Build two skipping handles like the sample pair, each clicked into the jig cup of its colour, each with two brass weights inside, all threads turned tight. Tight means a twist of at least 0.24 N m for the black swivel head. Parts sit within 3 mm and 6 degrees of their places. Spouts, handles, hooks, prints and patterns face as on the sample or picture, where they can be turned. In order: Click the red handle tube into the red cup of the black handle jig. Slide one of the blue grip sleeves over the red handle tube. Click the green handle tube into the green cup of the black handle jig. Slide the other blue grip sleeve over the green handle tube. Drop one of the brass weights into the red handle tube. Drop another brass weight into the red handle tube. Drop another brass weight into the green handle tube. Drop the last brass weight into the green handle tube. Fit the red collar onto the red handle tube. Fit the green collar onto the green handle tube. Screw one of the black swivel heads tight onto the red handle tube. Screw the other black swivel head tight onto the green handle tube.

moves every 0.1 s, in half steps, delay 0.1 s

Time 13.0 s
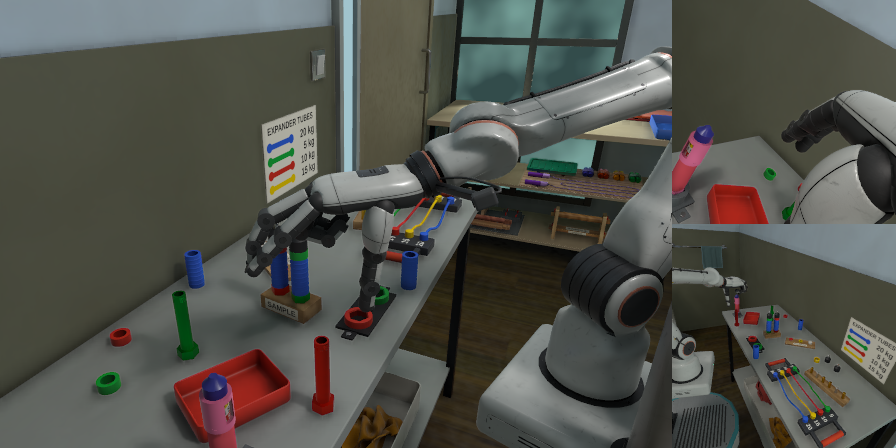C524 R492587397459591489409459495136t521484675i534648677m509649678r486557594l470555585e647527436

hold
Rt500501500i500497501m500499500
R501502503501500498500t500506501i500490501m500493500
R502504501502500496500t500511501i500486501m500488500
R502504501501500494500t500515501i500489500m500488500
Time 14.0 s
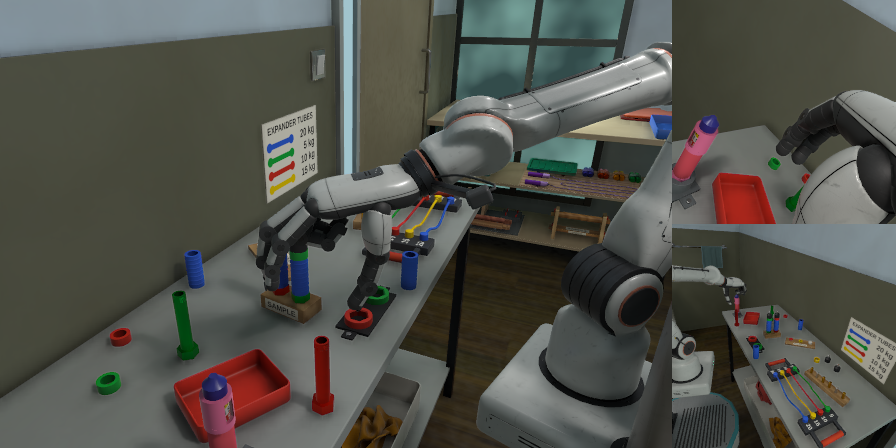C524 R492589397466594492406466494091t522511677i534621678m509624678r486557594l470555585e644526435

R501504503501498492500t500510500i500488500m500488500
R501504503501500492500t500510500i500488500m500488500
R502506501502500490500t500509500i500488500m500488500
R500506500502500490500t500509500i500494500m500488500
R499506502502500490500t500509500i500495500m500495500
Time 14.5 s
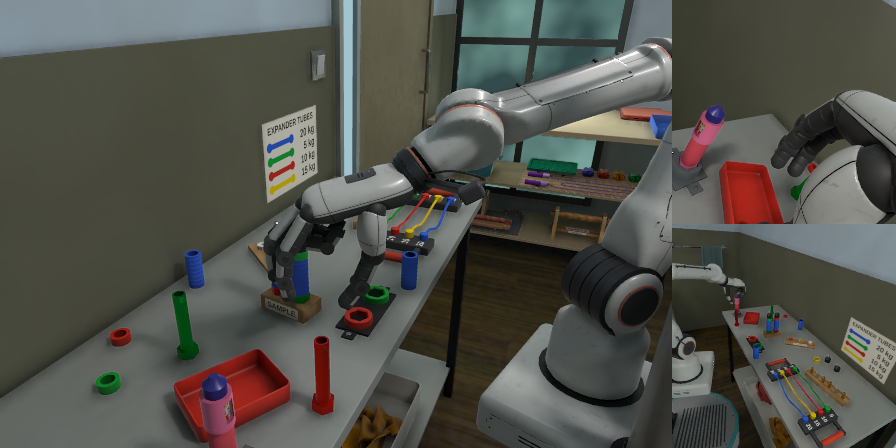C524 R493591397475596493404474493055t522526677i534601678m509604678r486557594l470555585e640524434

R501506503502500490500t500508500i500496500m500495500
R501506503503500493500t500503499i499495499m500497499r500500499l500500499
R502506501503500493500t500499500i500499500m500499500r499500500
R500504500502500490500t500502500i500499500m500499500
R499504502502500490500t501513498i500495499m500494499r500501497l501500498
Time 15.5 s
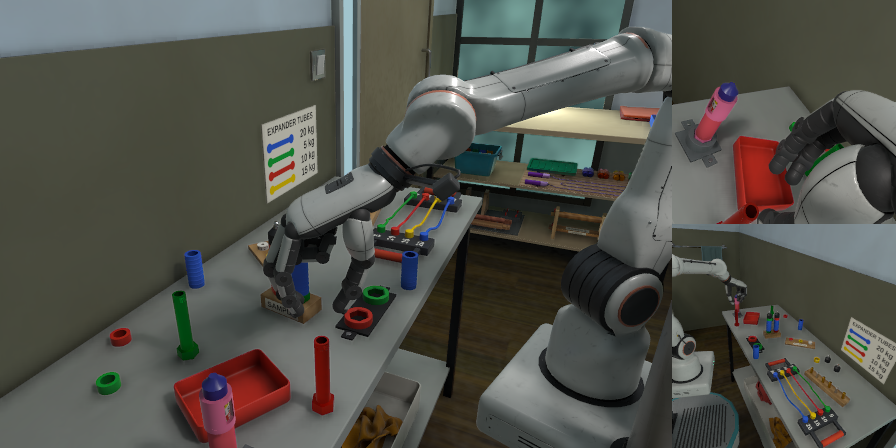C524 R494595397492600498401492493040t521536676i534597678m509597678r486557594l470555584e630522432

R500506500502500495500
R500506500500500496500
R501506503500500496500
R501506503
R502506501501500498500
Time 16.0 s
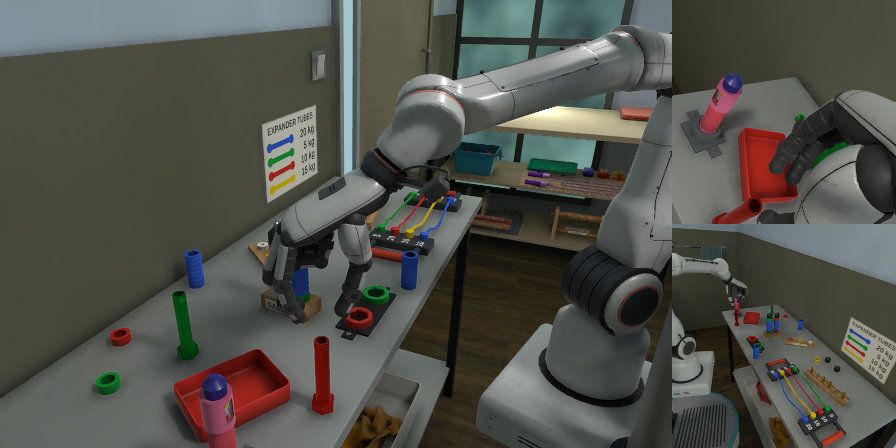C524 R494597397497600499400497493040t521536676i534597678m509597678r486557594l470555585e628521431

R502506501502500496500
R502506501
R502504501501500498500
hold
hold
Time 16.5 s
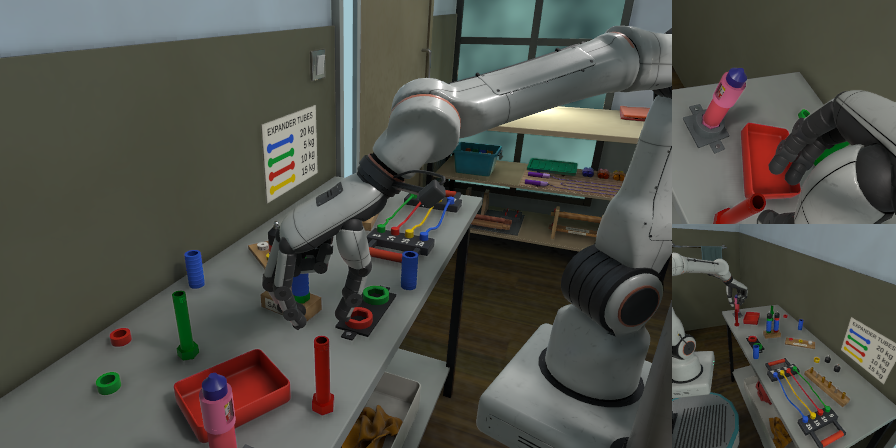C524 R494599397500600500400500493040t521536676i534597678m509597678r486557594l470555585e626521431

R502510501t500504500i500496500m500497500
R504526500t500505500i500494500m500495500
R504544500i500494500
R503554499t500504500i500494500m500495500
R502552501t500503500i500494500m500495500
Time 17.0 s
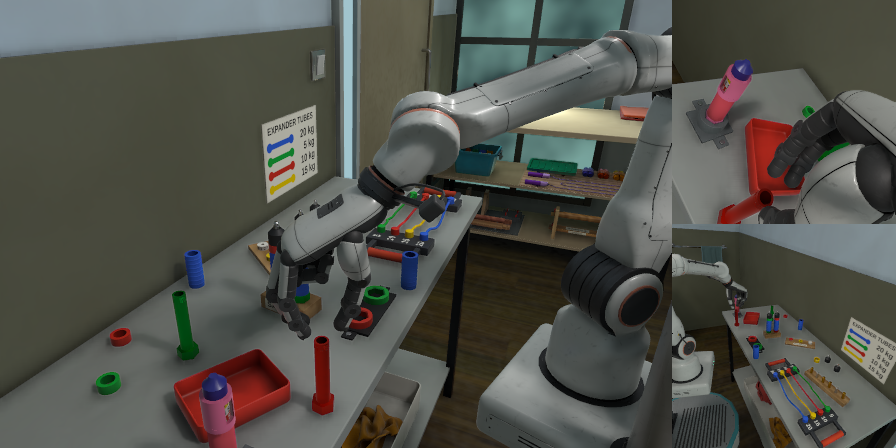C524 R494606397500600500400500493029t522541676i534591678m509592678r486557594l470555585e625521431

R502542501t500503500i500494500m500495500
R502528501t500503500i500494500m500495500
R502516501t500504500i500494500m500495500
Rt500504500i500494500m500495500
Rt499504500i500494499m500495500
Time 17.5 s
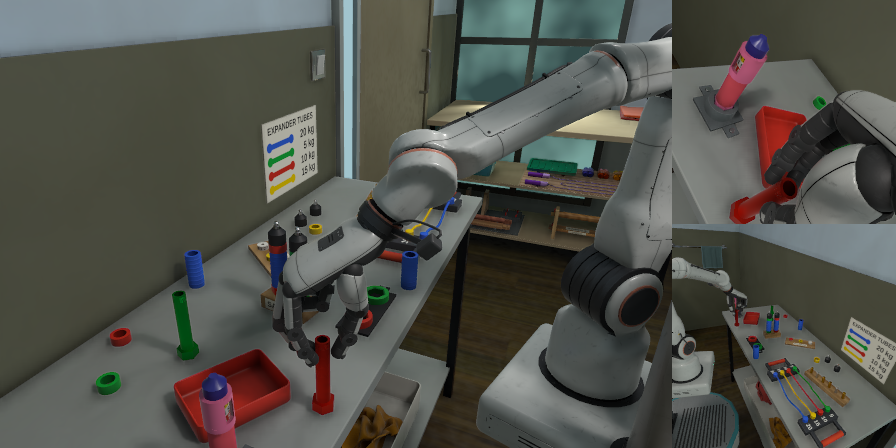C524 R494615396500600500400500493016t522546677i534581679m509584678r486557594l470555585e623520430

R501498503t500501500i500498499m501500500
Rt500505499i499497499m500499499r500500499l501500499
R501496503t501509497i499496498m500498498r500500496l501500496
R502482501t501511497i499495498m499496498
R503462503r500500496l501501496
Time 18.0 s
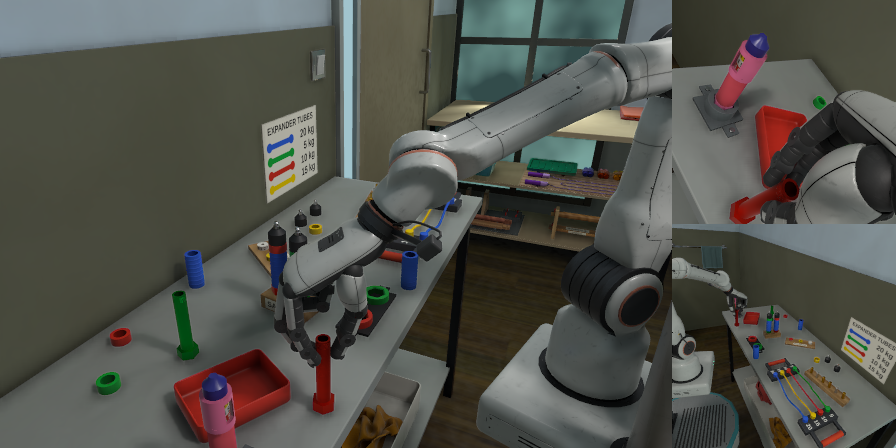C524 R494613397500600500400500493013t522547676i534579678m509583678r486557591l470556582e623521430

R506442516500508500500i499494498m500495498r500500496l501501496
R510434531500516500500r500501496
R514438546500524500500r500501496l500501497
R518452558501532498500r500501496l500501497
R520462568501536498500
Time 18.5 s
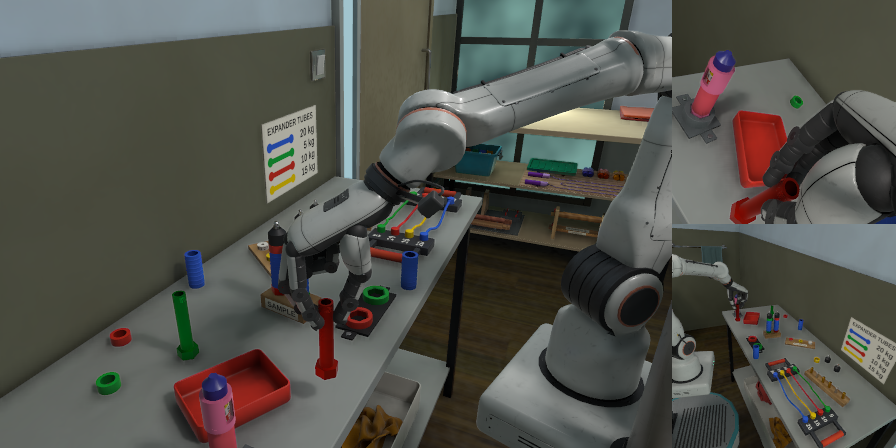C524 R497600404500600500400500507012t522547676i534579678m509583678r486557585l470557577e631522432

R521472571501538498500r500501496l500501497
R523480572503538499500
R522486573503538499500
R523492576503538497500r499502498l500501499
R523498576502536496500
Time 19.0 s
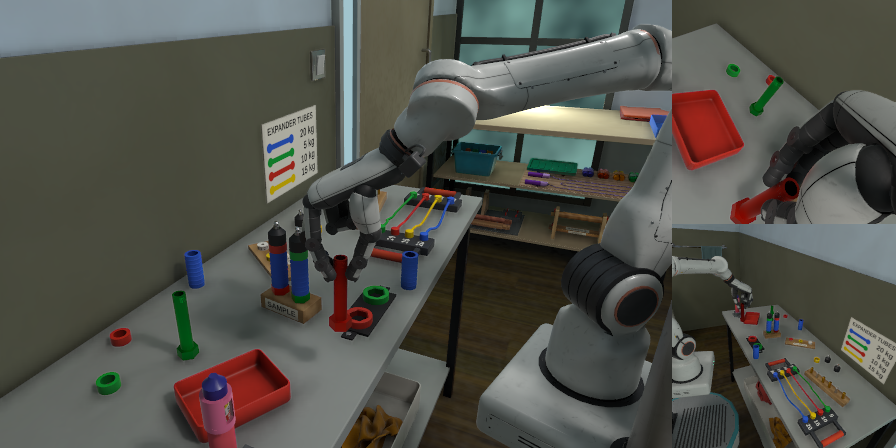C524 R502594423500600499409500541012t522547676i534579678m509583678r486558581l469559573e637523431

R523504576502536496500
R522508573503538497500t502510497r500502499
R521516575503536499500
R521526571503528499500
R517538554503518499500
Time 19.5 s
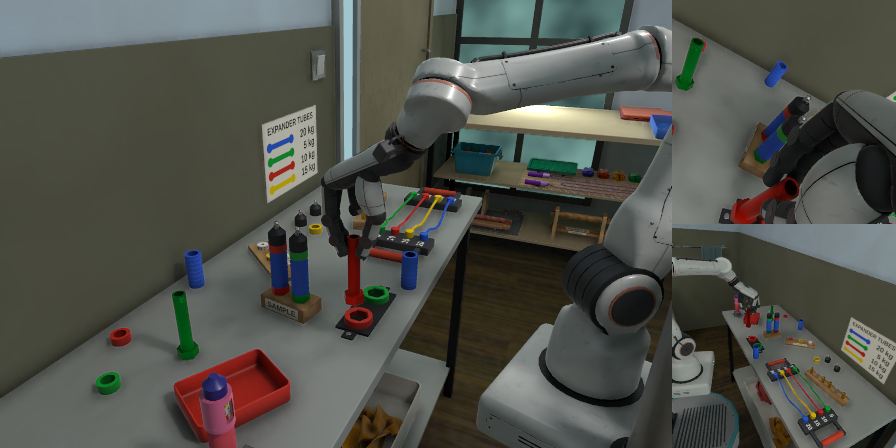C524 R508596443501600499427501569012t523548676i534579678m509583678r486561579l469559573e639524428

R510544531503510499500
R506540516
R502530505
R502516501
hold
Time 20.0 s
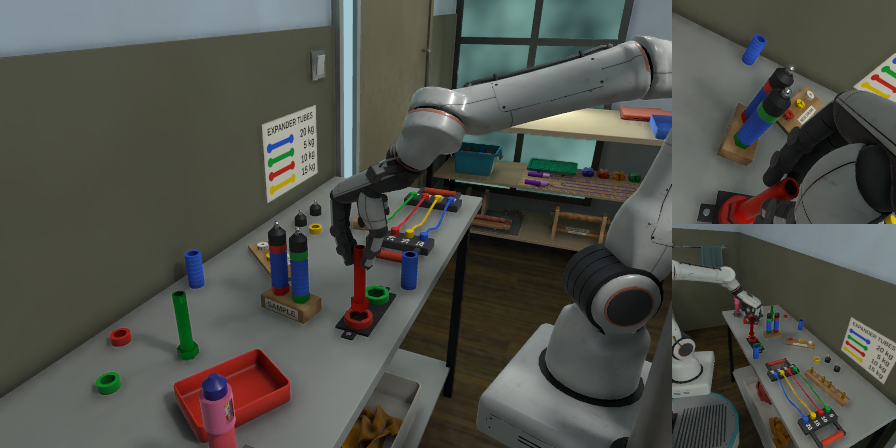C524 R510606449501600500432501573012t523548676i535579678m509583678r486561579l469559573e637523427

hold
R502508505504502502500
R501516507505502502500
R501518507
R501514507502500501500t500509498m500495498
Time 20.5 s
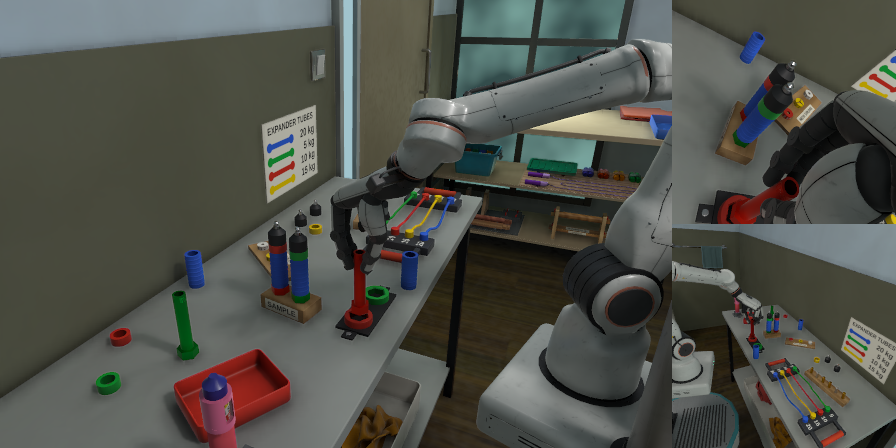C524 R510608450500600503433498574012t523548676i535579678m509583678r486561579l469559573e637523427

R501514507
R500512504
R501514503
R504518502
hold
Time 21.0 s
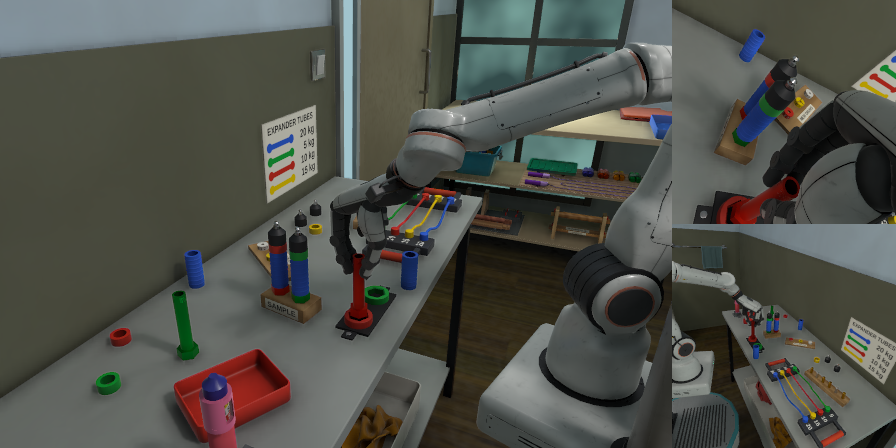C524 R510611451500600503432498574011t523547676i534578678m509582677r486561579l469559573e636523427

hold
hold
R502502501
R502494501
R502492501
R501492498
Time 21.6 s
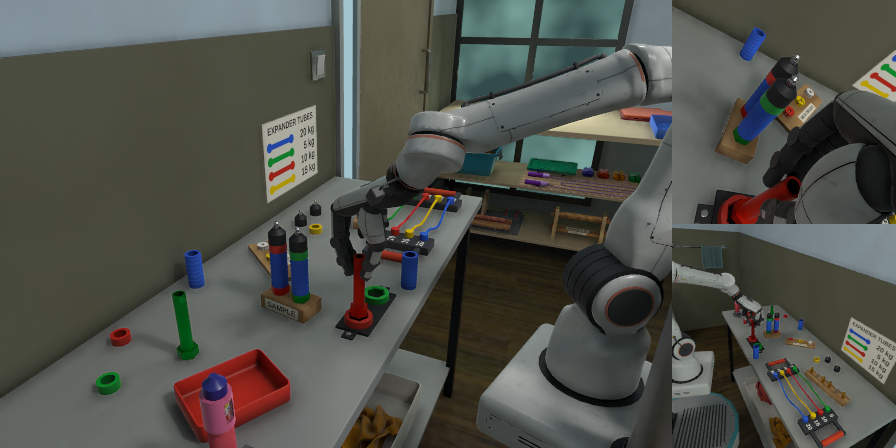C524 R510611451500600503433498574011t523547677i534578678m509582677r486561579l469559573e637523427

hold
R500496500
hold
hold
R503498499500490500500
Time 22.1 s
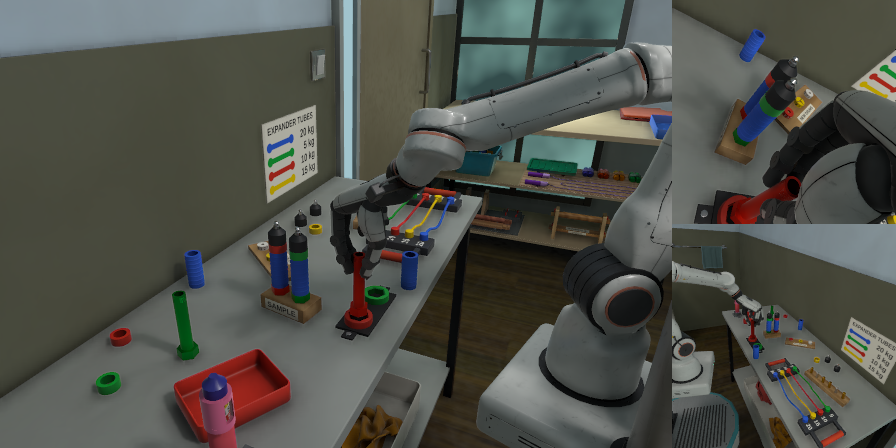C524 R510610451500600503433498574011t523547677i534578678m509582677r486561579l469559573e637523427

R501498498499480502500
R501498498499480502500
R503498499500486500500
Rt500510497i498496499
R502498501499498502500
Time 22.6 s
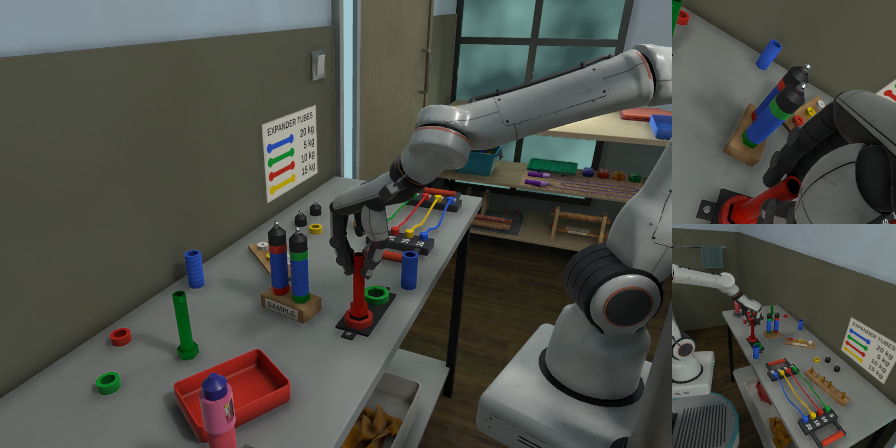C524 R510610450500600503423498564011t523547677i534578678m509582677r486561579l469559573e640524426

hold
hold
R501502503497498503500
R503502503496496505500
R503502503
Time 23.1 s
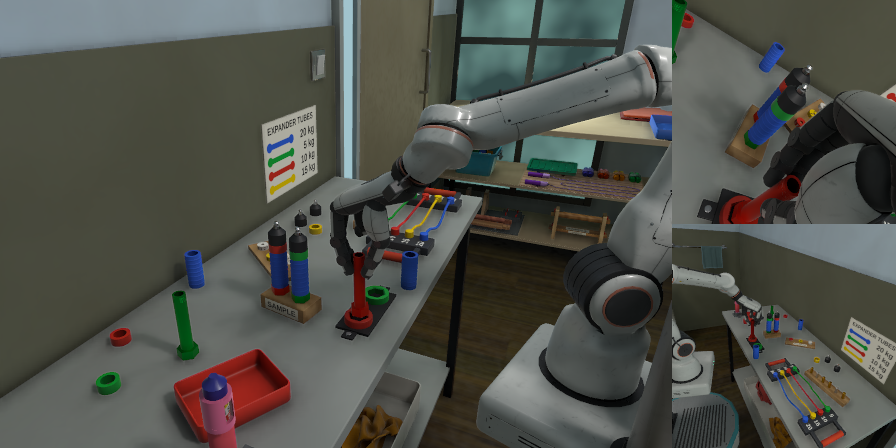C524 R510610450498600501422498563012t523548676i534579678m509582677r486561579l469559573e641525425

R501504503
R500508504
R500508504
R501510503
R500512500
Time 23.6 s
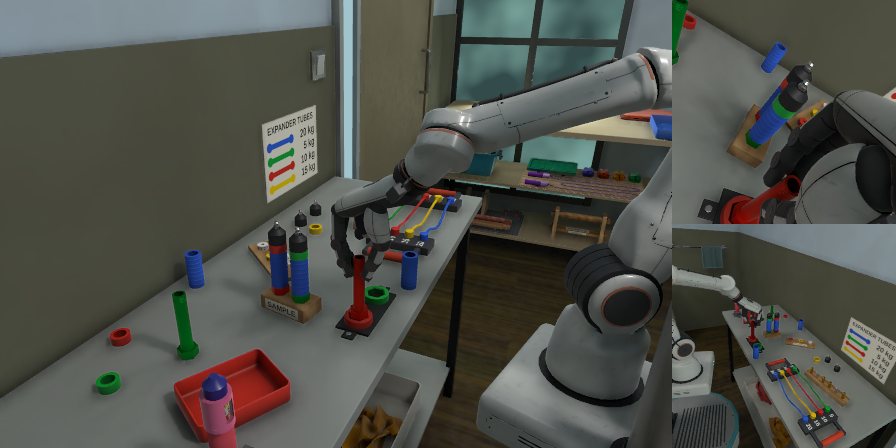C524 R510612451497600501422497562012t523548676i534579678m509582677r486561579l469559573e641525425

R501508498
hold
R502498501
Rt499510497
Rt499512496i499494498m499494498r499500500
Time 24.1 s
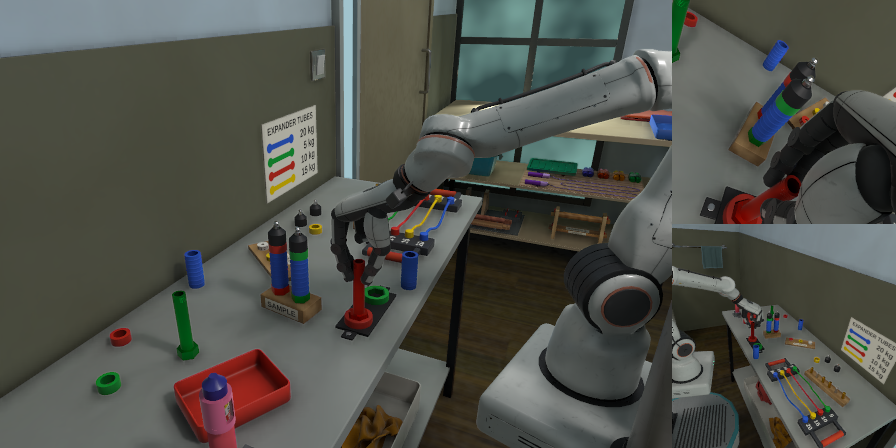C524 R510614451497600501422497562012t523548676i534579678m509582677r486561579l469559573e641524425

R502504501t500520493i498490496m499491496r500500501
R502508501t501524492i498488496m499489495
R502510501t501524492m500488495
R502514501r499500499
R502520501
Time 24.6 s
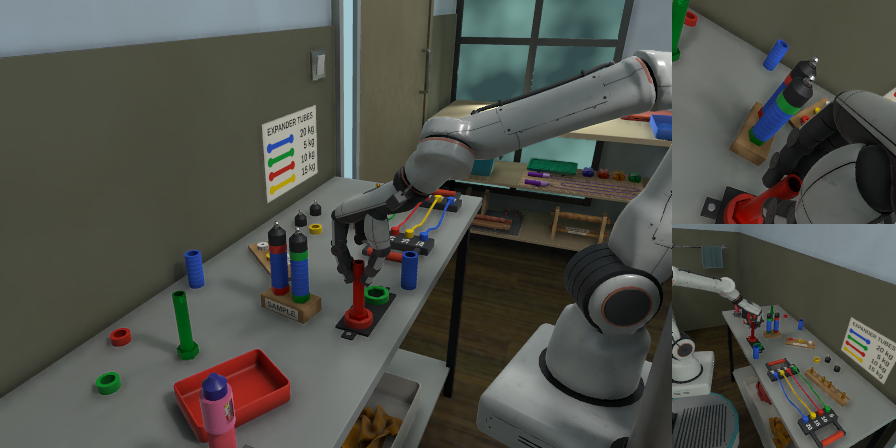C524 R510615451496600501422497562009t522549676i535578678m509582677r486561580l469559573e641524425

R502526501
R504530502
R503528503t502523492i497489495
R503524503
hold
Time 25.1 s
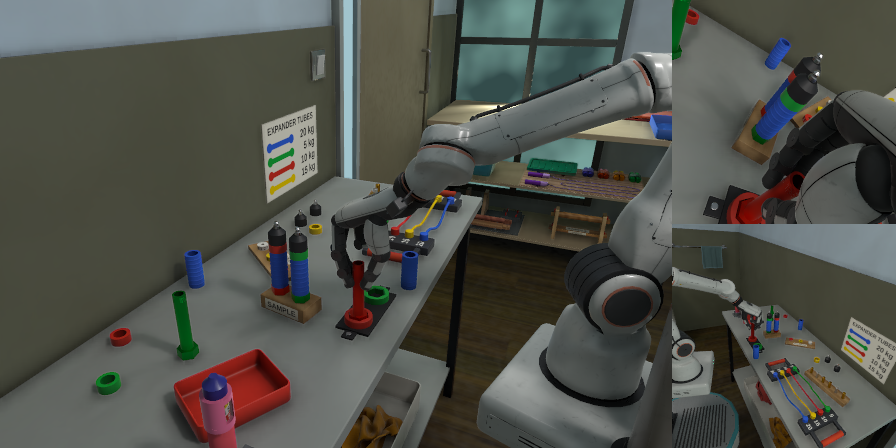C524 R510617450496600501422496562009t522549676i534576677m509582677r485561580l469559573e640524425

hold
hold
R503520503t503533487i496486494m499485493
R503522503t503535486i495485494m499484493
R503526503m499484493
R503528503i496485494
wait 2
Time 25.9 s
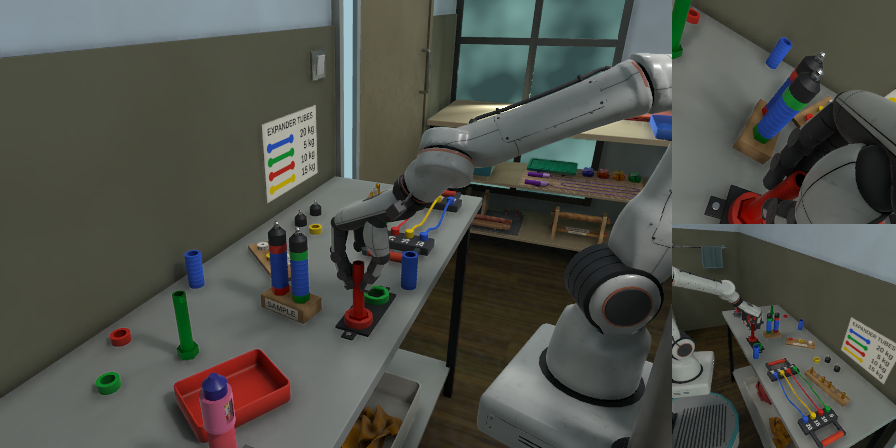C524 R509618450496600501422496562008t522548676i534575677m509581677r485561580l469559573e639524425

R505522504
hold
R505520504
R505510504
R503500503
R503496503
R503494503
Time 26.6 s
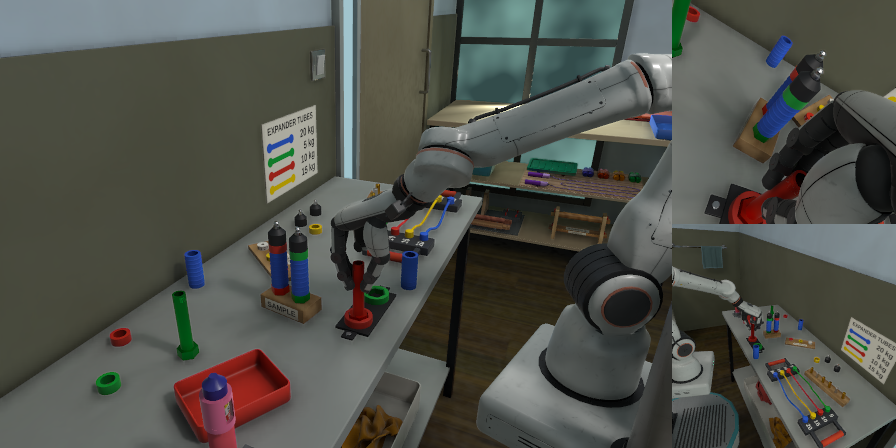C524 R510618450497600501422497562008t522549676i534576677m509582677r485561580l469559573e639524425

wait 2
R503498503t501518494i497492497m499491496
Rt500500499i500499500m500499500
R503500503t500499500i500501500m500501500
Rt500499500i500501500m500502500
Rt500499500i500502500m500502500
Rt500498500i500502500m500503500
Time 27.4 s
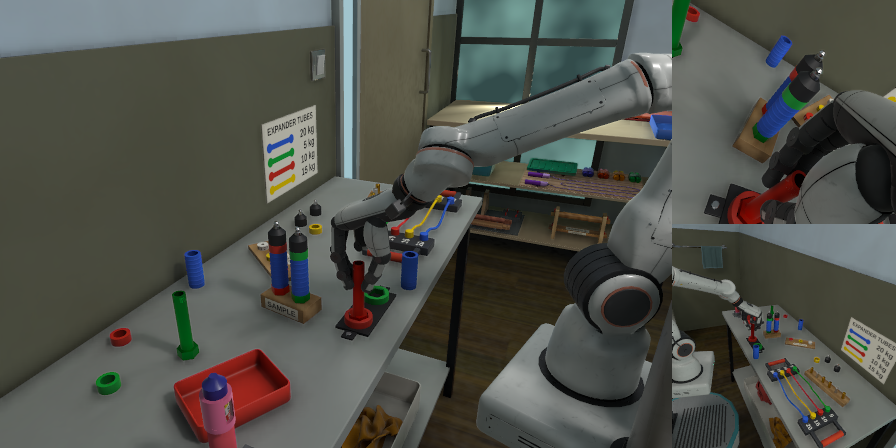C524 R510618450497600501422497562015t522546676i535579678m509585678r485561580l469559573e639524425

Rt499496500i501511500m500505500r500500504l501498503
Ri500511499m500503500r500499506l500498504
R501496503t499499500i498509500r500499504l501497508
R502482501t500495500i498507500m500506500r501496506
R502462501t500489500i499510500m500511500r500499504l501500504
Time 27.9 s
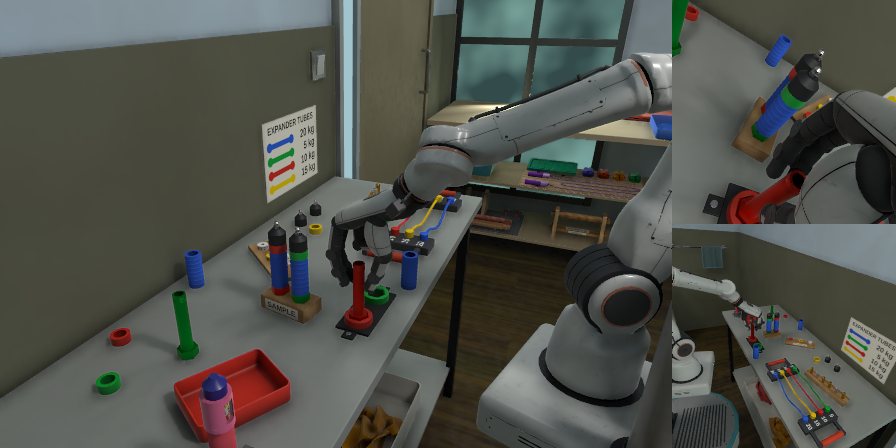C524 R510616451497600501422497562027t521542676i534591678m509590678r486558586l469556580e640524425

R502440501t500487500i500512500m500514500r500500503l501500502
R504428506500502500500r500500503l501500502
R515436520500510500500r500500503l501500502
R528456535499522497500r500500503l500500502
R536474542499532497500r500500503
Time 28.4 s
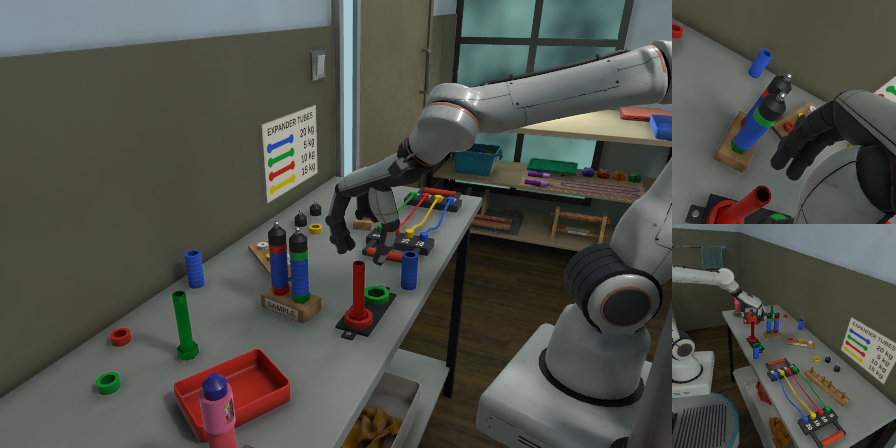C524 R513601454497600501427497568053t521529676i534603678m509604678r486558591l470556584e645526424

R536488542501536498500
R534498542501536498500
R532502541501538498500
R533504539499538497500
R533506539499538497500
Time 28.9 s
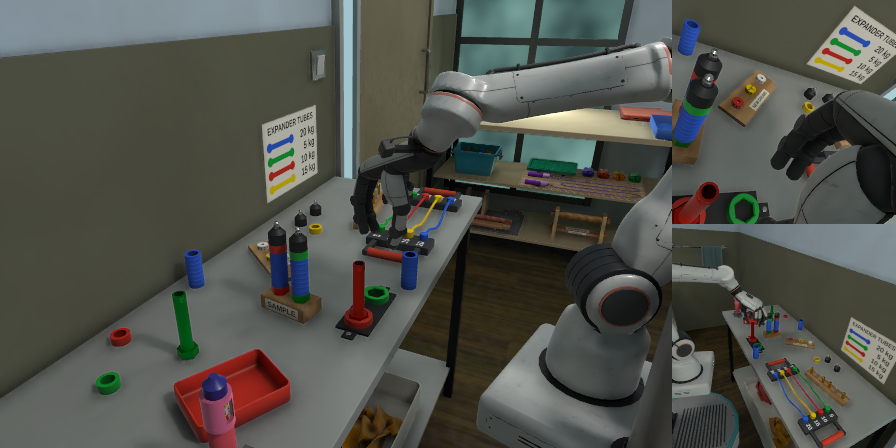C524 R523600465498600501455498589053t521529676i534603678m509604678r486558594l469556584e646526422

R532510541501538498500
R532514541502538496500
R532516541502538496500
R532518541501538498500
R531522538499536497500
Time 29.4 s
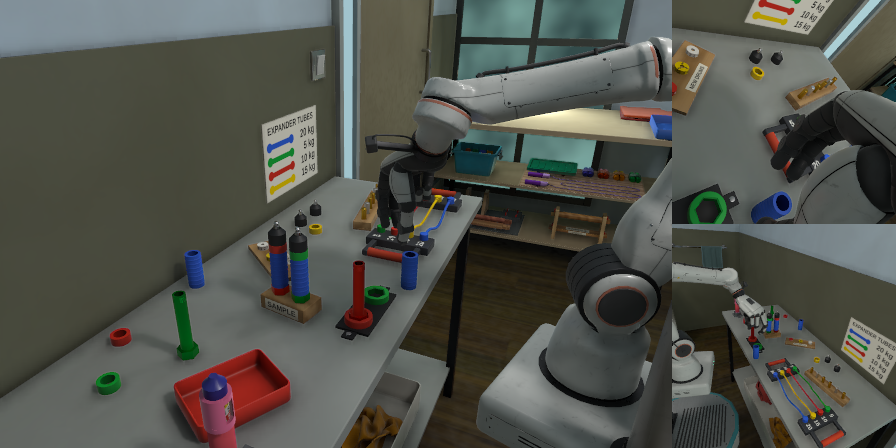C524 R531603476498600501489499599053t521529676i534603678m509604678r486558594l469556584e641525421

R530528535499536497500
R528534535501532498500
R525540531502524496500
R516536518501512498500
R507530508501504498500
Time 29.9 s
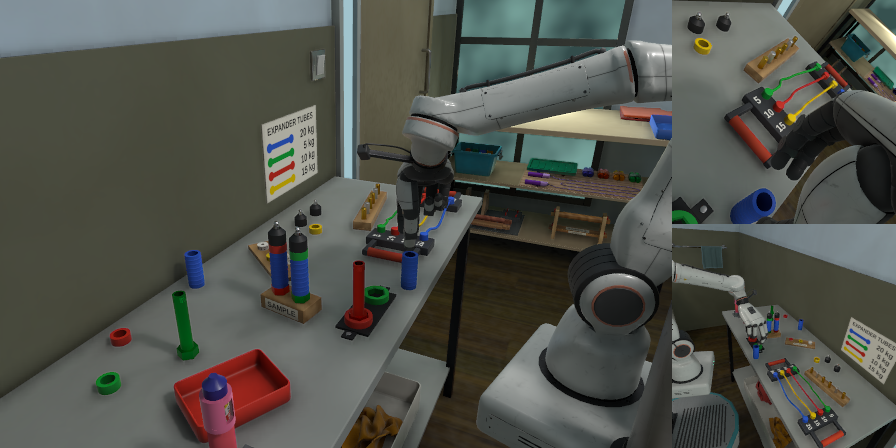C524 R538612484500600500513500599053t521529676i534603678m509604678r486558594l469556584e635523420

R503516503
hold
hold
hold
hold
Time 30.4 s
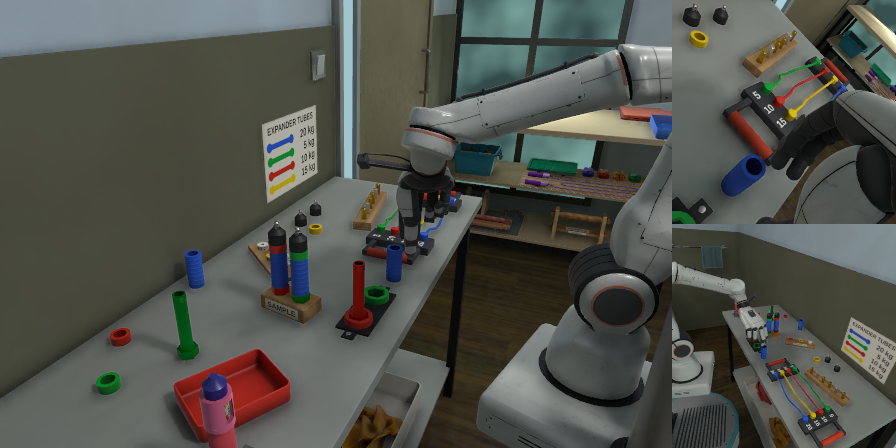C524 R538614484500600500513500599053t521529676i534603678m509604678r486558594l469556584e634523421

hold
hold
R491488509500502500500
R482476520
R472484533500502500500
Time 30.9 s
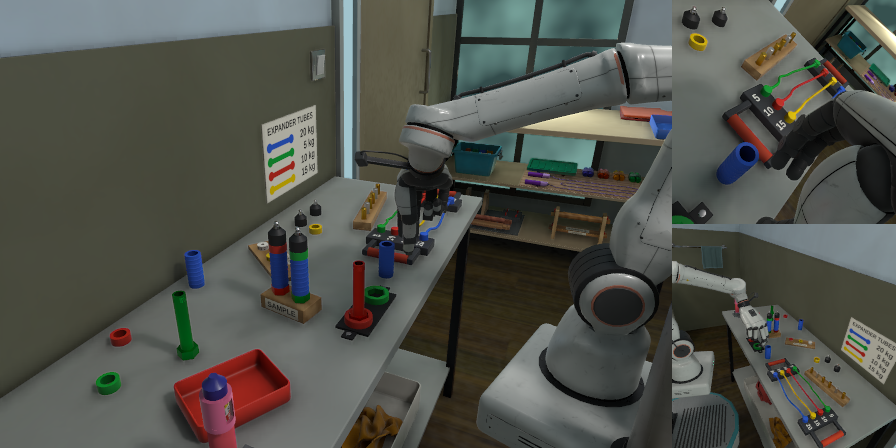C524 R536611486501600500514500599053t521529676i534603678m509604678r486558594l469556584e632522421

R465498539
R471514531500502500500
R485520519
R494514508
hold
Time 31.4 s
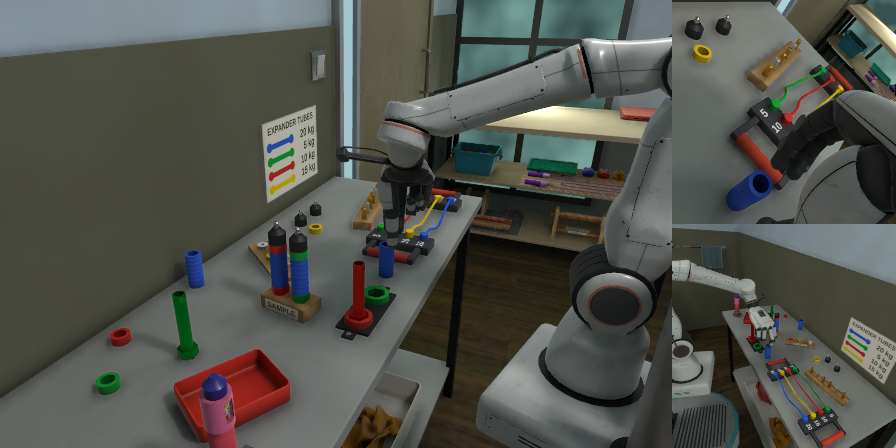C524 R530614493501600500516500599053t521529676i534603678m509604678r486558594l469556584e622520424

R502498501
hold
Rt500502500i500498500m500497500
R498500505t500504500i500496500m500495500
R494504513t500504500m500495500
R493510516t500504500i500496500m500495500
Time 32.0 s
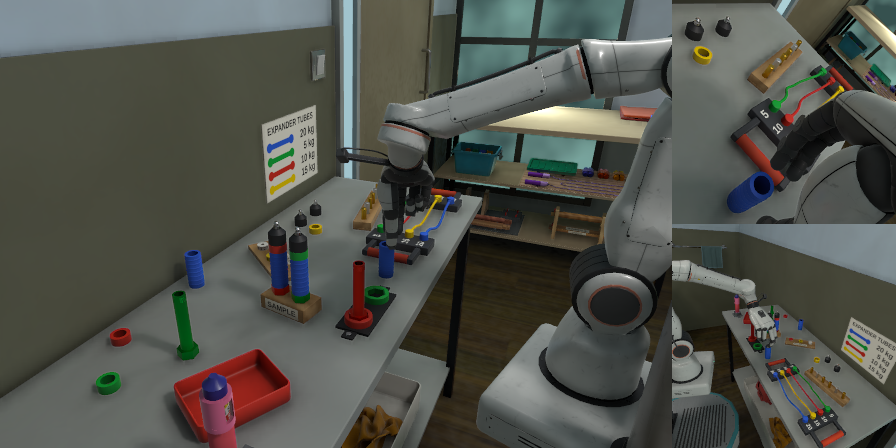C524 R529614494500600500516500599047t521531676i534601678m509600678r486558594l469556584e621520424

R493518516t500503500i500496500m500495500
R493530510t500503500i500496500m500495500
R498540505t500503500i500496500m500495500
R501540503t500503500i500496500m500495500
R502534501t500503500i500496500m500495500
